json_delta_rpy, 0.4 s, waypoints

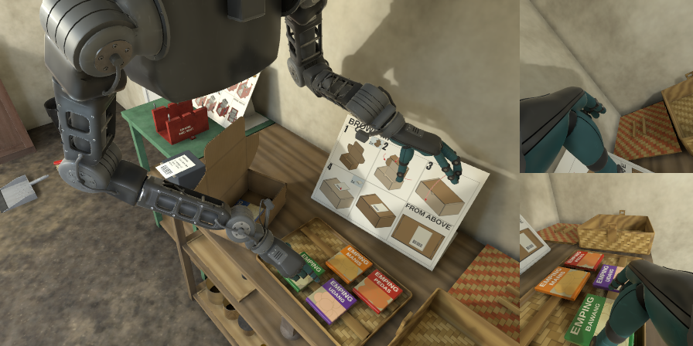R 270 22 47, 9 54 -84, 99 -16 1, 67, tips 15 -9 124, 15 102 125, 7 44 74, -10 40 66. L 432 252 302, 36 11 -93, -90 -24 -37, 96, tips 15 12 123, 21 -106 124, 4 -106 125, -13 -107 122. Base. Camera 562 -467 832, -52 57 -64, 74 67 0

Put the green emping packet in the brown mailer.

{"right": {"position": {"x": -1.1, "y": -0.2, "z": -24.4}, "rotation": {"roll": -0.2, "pitch": 0.1, "yaw": -0.3}, "thumb": {"thumb_x": 0.3, "thumb_y": 0.7, "thumb_z": 0.1}, "index": {"index_x": 0.0, "index_y": 0.5, "index_z": 0.1}, "middle": {"middle_x": 0.0, "middle_y": -0.4, "middle_z": -0.3}, "ring": {"ring_x": 0.0, "ring_y": 0.0, "ring_z": -1.1}}, "left": {"position": {"x": 0.0, "y": -0.3, "z": -0.2}, "thumb": {"thumb_x": -0.1, "thumb_y": -0.1, "thumb_z": 0.0}, "index": {"index_x": 0.0, "index_y": 0.1, "index_z": 0.0}, "middle": {"middle_x": 0.0, "middle_y": 0.1, "middle_z": 0.0}, "ring": {"ring_x": -0.1, "ring_y": 0.0, "ring_z": 0.0}}, "base": {"forward": -0.6, "left": 0.2, "turn_left": 0.0}}
